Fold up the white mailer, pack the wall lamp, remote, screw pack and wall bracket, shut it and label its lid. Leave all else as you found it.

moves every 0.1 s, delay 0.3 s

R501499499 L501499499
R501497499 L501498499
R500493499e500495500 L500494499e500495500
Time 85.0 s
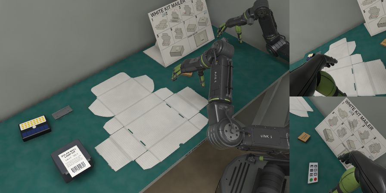C545 R609705562500600500413499549096t515488623i521606624m504606625r487607622l472604602e674717560 L542691466500600500588500452096t515512623i521394624m504394625r487393622l472396602e558674383

R500488499e500489500 L500488499e500489500
R500483499e500484500 L500483499e500484500
R501479499e499481500 L501479498e500481500
R501474499e497477500 L501474498e500478501
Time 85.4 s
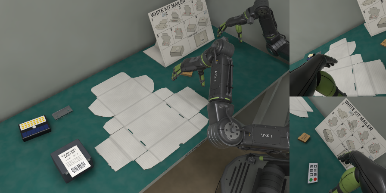C545 R609703562500600500413499549096t515488623i521606624m504606625r487607622l472604602e674716560 L541689466500600499588500452096t515512623i521394624m504394625r487393622l472396602e559674384

R500473499e498476500 L501473499e500477501
R500475499e499477500 L500476499e500477501
R501478499e500479500 L500478499e500479500
R501478499e500480500 L500479499e500480500
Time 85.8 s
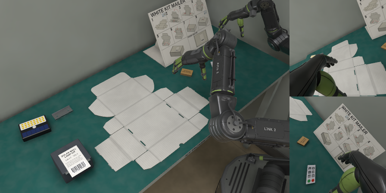C545 R609693562499600500413499549096t515488623i521606624m504606625r487607622l472604602e674707560 L542679465500600499588500452096t515512623i521394624m504394625r487393622l472396602e559665384

R501478499e500479500 L501478499e500480500
R501479498e501480500 L501479499e500480500
R501479498e500480500 L501479499e500480500
R500480499e500481500 L501480499e500481500
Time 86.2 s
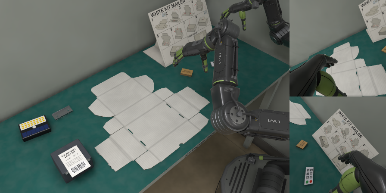C545 R609684562499600500413499549096t515488623i521606624m504606625r487607622l472604602e673697560 L541670466500600499588500452096t515512623i521394624m504394625r487393622l472396602e559656384

R500480499e500481500 L500481498e500481500
R501480499e500481500 L500480498e500481500
R501480499e500481500 L501480499e500481500
R501480499e500481500 L501480499e500481501
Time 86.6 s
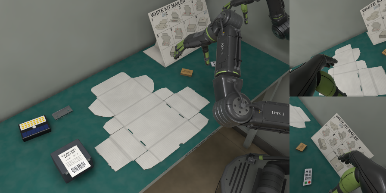C545 R609675562500600500413499549096t515488623i521606624m504606625r487607622l472604602e673689560 L542661466500600499588500452096t515512623i521394624m504394625r487393622l472396602e559647384

R501480499e499481500 L501480499e500482500
R500481499e499483500 L501481499e500483500
R500482498e499483499 L501483498e500484500
R500480498e500482499 L500481498e499482500
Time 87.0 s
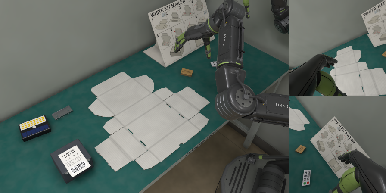C545 R609667562500600500413499549096t515488623i521606624m504606625r487607622l472604602e674680560 L541653466500600499588500452096t515512623i521394624m504394625r487393622l472396602e559638384

R501478499e500479500 L500478499e500480500
R501480499e500481500 L501480499e500481500
R501484499e502484499 L501485499e499484499
R501489498e503488499 L501489498e499488499
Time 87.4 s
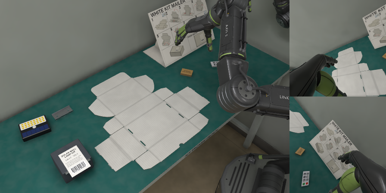C545 R609659562499600500413499549096t515488623i521606624m504606625r487607622l472604602e673672560 L541644466500600499588500452096t515512623i521394624m504394625r487393622l472396602e559630384

Le500493498
R501498499
hold
hold
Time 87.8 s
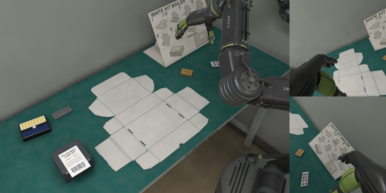C545 R609653562500600500413499549096t515488623i521606624m504606625r487607622l472604602e674665560 L541639466500600500588500452096t515512623i521394624m504394625r487393622l472396602e558623384

hold
R500498498
B501504498
B503512494
B506521489
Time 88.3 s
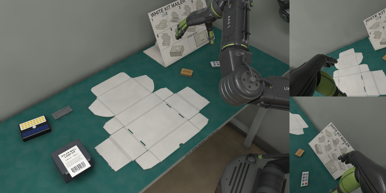C545 R609653562500600500413499549096t515488623i521606624m504606625r487607622l472604602e675665560 L542639466500600499588500452096t515512623i521394624m504394625r487393622l472396602e559622383

L497500495 B509530485
B511538481
B513545477
B515551474
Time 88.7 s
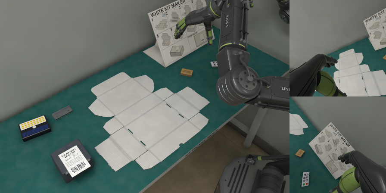C545 R609653561499600500413499550096t515488623i521606624m504606625r487607622l472604602e673665556 L540639466500600499587500451096t515512623i521394624m504394625r487393622l472396602e554622381

B517556471
B519560469
B520563468
B520564467
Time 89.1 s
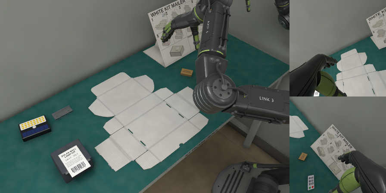C545 R602653550500600500417499556096t515488623i521606624m504606625r487607622l472604602e667665542 L527639459500600500583500445096t515512623i521394624m504394625r487393622l472396602e537623375

B520564467
B519564467
B518562468
B517558470
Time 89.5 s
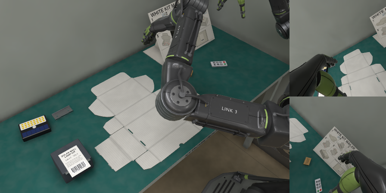C545 R593653537500600500423499564096t515488623i521606624m504606625r487607622l472604602e657665523 L509639454500600499578500437096t515512623i521394624m504394625r487393622l472396602e511622370

B516552473
B514547476
B512540479
B510533483
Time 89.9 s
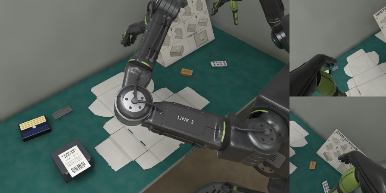C545 R583653524500600501429499571096t515488623i521606624m504606625r487607622l472604602e645665504 L491639450500600500571500430096t515512623i521394624m504394625r487393622l472396602e485622366

B507524488
B504515492
B502507497
hold
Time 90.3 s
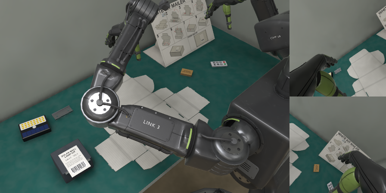C545 R575653517500600501434499575096t515488623i521606624m504606625r487607622l472604602e637665493 L479639448500600500567500425096t515512623i521394624m504394625r487393622l472396602e468622366

hold
hold
hold
hold
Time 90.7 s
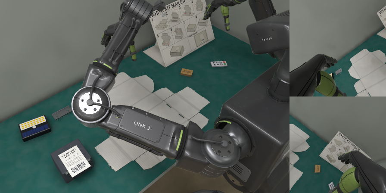C545 R574653515500600501435499576096t515488623i521606624m504606625r487607622l472604602e634665490 L476639448500600500565500424096t515512623i521394624m504394625r487393622l472396602e464622365

hold
hold
hold
hold
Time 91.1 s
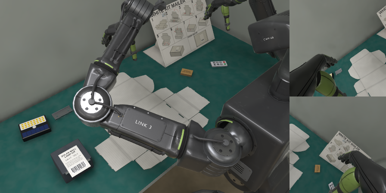C545 R574653515500600500435499576096t515488623i521606624m504606625r487607622l472604602e634665490 L477639448500600500566500424096t515512623i521394624m504394625r487393622l472396602e464622365

Ri499500500m500495500r500499500
Ri497500500m500471496r500482501l500495503
Ri495500500m501446477r501452490l503467506
Ri495500500m502447460r502437461l507440489
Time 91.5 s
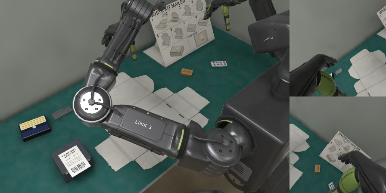C545 R574653515500600500435499576096t515488623i521606624m504606625r487607622l472604602e634665490 L477639448500600500566500424096t515512623i521394624m504394625r487393622l472396602e464622365

Rm502468455r502455449l507442460
Rr501481459l502469454
Rm500499489r501498483l500494469
Rm500499496l501502489
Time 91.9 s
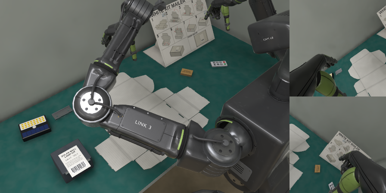C545 R574653515500600500435499576074t515488623i516605624m505549595r489547599l477556602e634665490 L477639448500600500566500424096t515512623i521394624m504394625r487393622l472396602e464622365

Rr500501495l501501496
hold
Rr500500498
Rr500500499
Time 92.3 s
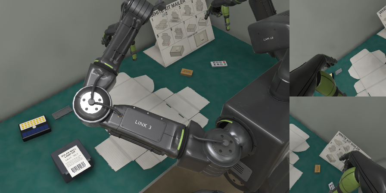C545 R574653515500600500435499576072t515488623i515605624m506544575r490540570l478539561e634665490 L477639448500600500566500424096t515512623i521394624m504394625r487393622l472396602e464622365

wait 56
R499514488500492501500t500504501i500492501e520503495 L504516497500507500500
R497528478500484502500t500512501i500483498e540505489 L508533496500515500500
R497534474500482502500t500511501i500484497e544502486 L510539495500518500500
R497534473500481502500t500512499i500485487e537506484 L510537494501518499500
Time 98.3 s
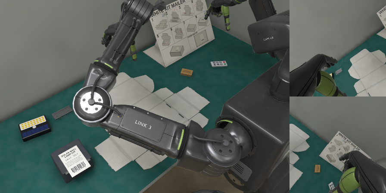C545 R574653515500600500435499576072t515488623i515605624m506543574r490540566l479539560e634665490 L477639448500600500566500424096t515512623i521394624m504394625r487393622l472396602e464622365

R496535473500481502500t500510494i501487485e527512484 L509538495500518499500
R495534473500481502500t500512487i501489488 L508538496500518499500
R496534474500481502500t501511484i501497494 L508539496500517499500
R497534474500481502500t501511488i500498499 L509538495501517500500
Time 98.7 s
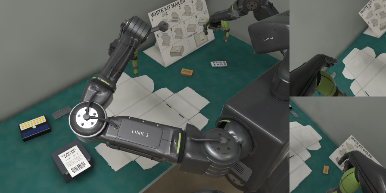C545 R572665507498600501420498560052t515499624i515588622m506543574r490540566l479539560e651667484 L480652447499600499548500412096t515512623i521394624m504394625r487393622l472396602e460632359

R497534474500481501500t499502500i500496499 L510538495501518500500
R496533474500481501500t500508503i502488497m500500498r500500498l500500498 L509538495500518499500
R495533474500481502500t500502498i500498500m500501500r501500500l501500500 L509538496500517499500
R496534474499482502500t501501495m500500501r500500501 L509538496501517500500e501516491
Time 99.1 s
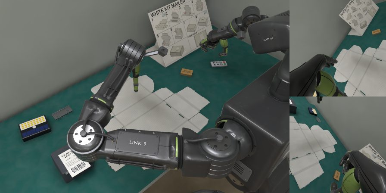C545 R570682495495600500405495531029t516515609i516576607m506543574r490540566l479539560e659673477 L484672446499600500520500402096t515512623i521394624m504394625r487393622l472396602e459643353

R496534475500482502500r500500501l500500501e501518486 L509538496501517500500
R496534475500481502500t500501498 L508537496500517499500
R496534474500481501500t500506498i501494498m500500499r500500498l500500499 L509538496500517499500
R496533474500482501500t500502500i500501500m500501500r500500499l500499500 L509537496501518500500
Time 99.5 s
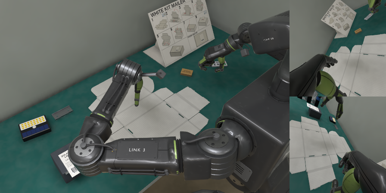C545 R568697484494600498400494503023t516520608i517571607m506544574r490540566l479539559e663679472 L488689445500600500493500400096t515512623i521394624m504394625r487393622l472396602e459651349

R496533474500482502500t500503500i500497499m500500499l500500499 L509538496501518500500
R497534475500481502500t500499501i499503501m500500501r500500501l500500501 L508538496501517500500
R497534474501481502500 L508540497500515500500
R496531476501482501500 L508542498500513500500
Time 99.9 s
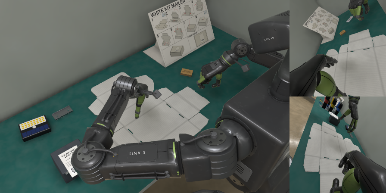C545 R566712473492600496404492475019t517522605i517569607m506543574r490540565l479539559e662686467 L491707443500600500466500406096t515512623i521394624m504394625r487393622l472396602e461659348

R498518485500489501500t500499500 L506541500501508500500e506516508
R499505495 L504537501
R501499499 L502528501
L501521499
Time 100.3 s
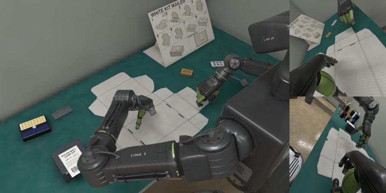C545 R564726463491599495413490452021t516522606i517572607m506543575r490540566l478539560e659693463 L495722443500600499447500415096t515512623i521394624m504394625r487393622l472396602e463667351

L500511499
hold
hold
hold
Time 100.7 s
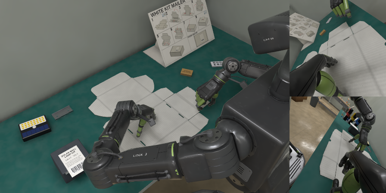C545 R564729461491599494416489447022t516521606i517572608m506543575r490540566l478539560e658693463 L496738443500600500443500418096t515512623i521394624m504394625r487393622l472396602e465673352

R499520498 L501505497
R498539495501500499500 L501507496
R499538494 L501508495
R498525497 Lm500499501
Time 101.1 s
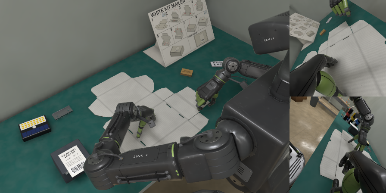C545 R564729461491599494416489447022t516521606i517572608m506543575r490540566l478539560e658693463 L496739443501600501443501418096t515512623i521394624m504394625r487393622l472396602e466673352

R496512496
R494507493
R491506491t500499502i500501501 Lt502500500
R491506490
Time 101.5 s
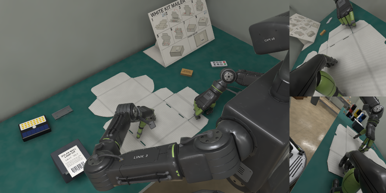C545 R563742460491599495416490447021t517522605i517572607m506543575r490540566l478539560e657698459 L496739443500600502444502417096t514513623i521394624m503394625r487393622l472396602e466673352

R494506493i500502501 Lm501499501
Rt501499502i499503501
Lt502499501m502499502
Rt502500502 Lt503499501
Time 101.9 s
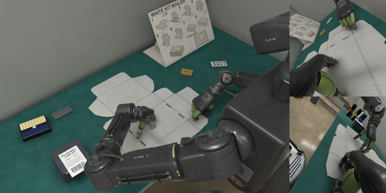C545 R560743458492600496416491447021t516521605i517571607m506543575r490540566l478539560e654699458 L496739443500600503444502417096t514513623i521394624m503394625r487393622l472396602e466673351

R497506496
R496504494t502501502 L501508497
R495502493t502501502i500501501 Lm501499500
R495502493t501502501i500498500m500500499
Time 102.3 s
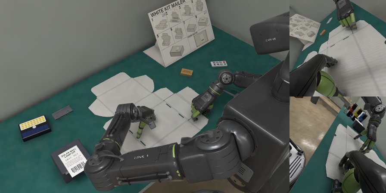C545 R560742458492600496416491447023t516520606i517573607m506543575r490540566l478539560e654699458 L496739443500600503444503417096t515512623i521394624m504394626r487393622l472396602e466673351

Rt501506499i501495499m500500497r500500498l501500498
Rt501509497i501492497r500500497l501500497
Rt501504499i500501500m500500501r500500501l501500500
R496502495m500500502r500500502l500500501 Lt502498501
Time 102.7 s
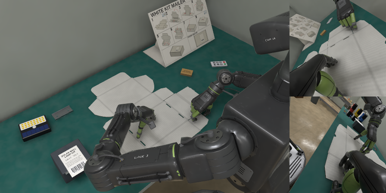C545 R559742457492600496416491447026t516518607i516574608m506543575r490540566l478539560e653700459 L496739443500600503444503417096t515513623i521394624m504394626r487393622l472396602e466673351

R496500495t502504500r500500502
R497498495t502505499 Lm501498500
R498496497t502505499
R499494498 Lm500501501
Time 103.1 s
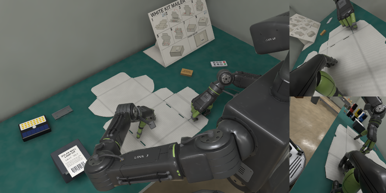C545 R559742457492600496416491446024t515518607i517571607m506543574r490540566l479539559e653700458 L496739443500600503444502417096t515513623i521394624m504394625r487393622l472396602e466673351

R505494503t501505498 Lt503496501
R510497508t501506498
R509503507t500502499e506498498 Lm499503501
R503506503t500498501
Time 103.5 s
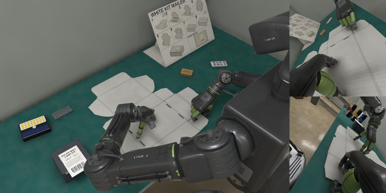C545 R559741457492600495416491447024t517519607i517573608m506544574r490540566l479539559e654699459 L496739443500600502444502417096t515514623i521394624m505391625r487393622l472396602e466673351

R497505498t499497501 Lm499504501
R493501494 Lt503495502m499505502
R492501492
R492500493t500499501 Lt503494502m499505502
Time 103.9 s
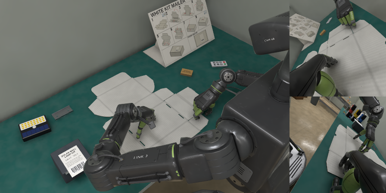C545 R562742459492600495416490447019t517524606i517573608m506544574r490540566l479539559e656698458 L496739443500600502443502418096t515513622i521394624m505391625r487393622l472396602e466673351

R495496495499500501500 Lt503493502m499506502
R497491496498499503500
R497487497497500504500 Lt503492502m499506502
R497483497496500505500t501502498 Lm499506502
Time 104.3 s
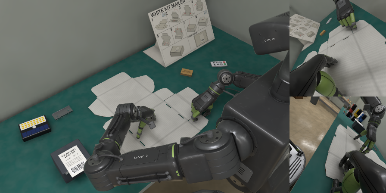C545 R559742457492600495416491447023t516521606i517573608m506544574r490540566l479539559e654700458 L496739443500600502443502418096t515513623i521394624m504391625r487393622l472396602e466673352

R495479495496500506500 Lm499507502
R492478492496500506500t500503498 Lt503494501
R488477489496500505500t500504498 Lt502495501
R487478488497500504500 Lt502496501
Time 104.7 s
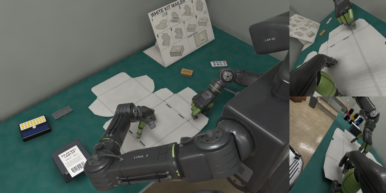C545 R559738457488599492416486447024t516519608i517573608m506544574r490540566l479539559e655699458 L496739443500600503443502418096t515513623i521394624m504392625r487393622l472396602e466673351

R494484495498500503500 Lm500507501
R505493505t501503500 Lm500508501
R517510516499500501500t500500501
R522527520499500502500t500499501
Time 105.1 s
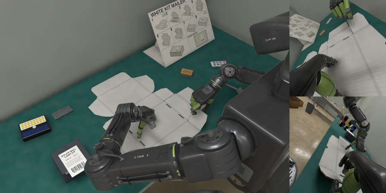C545 R555728453480597487418476448023t516521606i517573608m506544574r490540566l479539559e654699459 L496739443500600502443502418096t516511623i521394624m504392625r487393622l472396602e466673352

R514532511499500502500t500498501
R502527500499500501500
R497515496 Lt501496500m500509502
R498504498500500500500
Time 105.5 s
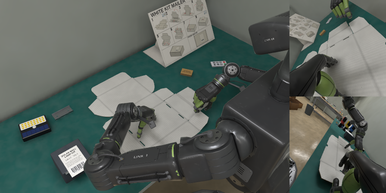C545 R560732458477596486419473448021t517522606i517573608m506544574r490540566l479539559e659697458 L496739443500600502443502418096t516512623i521394624m504393625r487393622l472396602e466673352

hold
Lt501495501
hold
Lm500510502
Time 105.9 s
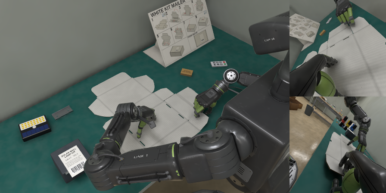C545 R561739458476596484419471448022t517521607i517573608m506544574r490540566l479539559e659699455 L496739443500600502443502418096t516512622i521394624m504392625r487393622l472396602e466673352

Lt500495502
R499499500 Lm500511503
hold
Lt500495501
Lm500510502
Lt500496501
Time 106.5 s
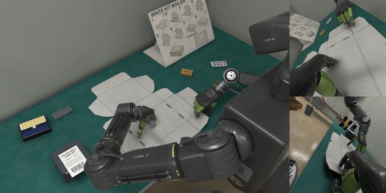C545 R561739458476596485419471448022t517521607i517573608m506544574r490540566l479539559e659699455 L496739443500600502443502418096t516512622i521394624m504393625r487393622l472396602e466673352

Lt500496500
hold
Lm500511501
Lt499496501
hold
R496497497
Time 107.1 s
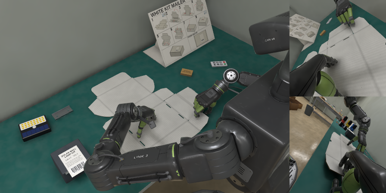C545 R561739458476596484419471448022t517521607i517573608m506544574r490540566l479539559e659699455 L496739443501600502443502418096t516511622i521394624m504393626r487393622l472396602e466673352

R492495492
R489490490 Lm501510502
R487485489
R484482486501500498500
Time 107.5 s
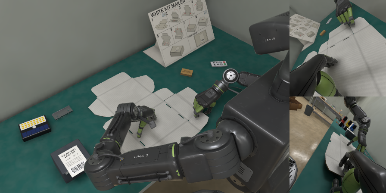C545 R560739458476596484419471448022t517521607i517573608m506544574r490540566l479539559e659699455 L497739443501600502443502418096t515512622i521394624m504394625r487393622l472396602e466673352

R479480482502500498500e480508503 Lt499495501
R473482476502500498500
R468487471501500498500
R466499470502500496500
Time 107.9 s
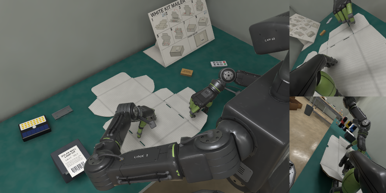C545 R554732452478596486419473448022t517521607i517573608m506544574r490540566l479539559e655700457 L496739443501600502444502418096t516512622i521394624m504394625r487393622l472396602e466673352

R467511471504500494500t500501499
R473521476504500494500
R480528482504500495500
R489523489
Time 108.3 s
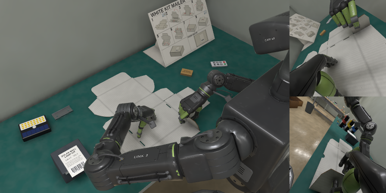C545 R540730441483598488417479448022t517521607i517573608m506544574r490540566l479539559e640706456 L496739443501600502444502417096t516511622i521394624m504393625r487393622l472396602e466673352

hold
hold
Rt500499501
R500501500 Lt498496501
